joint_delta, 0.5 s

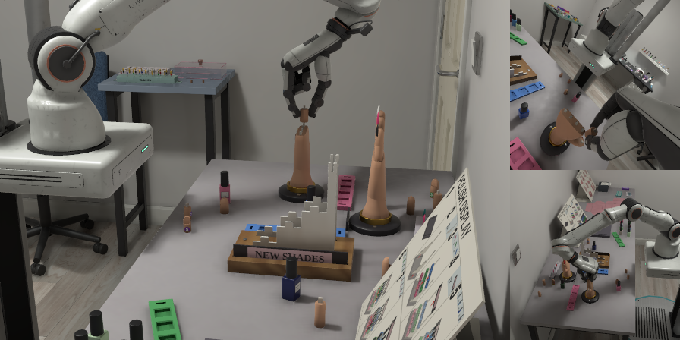R joints -34 51 59 -38 133 149, 519 332 198, 0 -1 -100, -96 -27 1, 4, tips 22 50 176, 22 86 178, 9 63 89, -15 60 80, -31 59 72. Torso joints 585. Base. Camera 690 -1318 627, -17 93 -33, 98 17 -1

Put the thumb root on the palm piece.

R499517500535456525497t501508498i502492498m500500500r500500500l501500500 B500500500
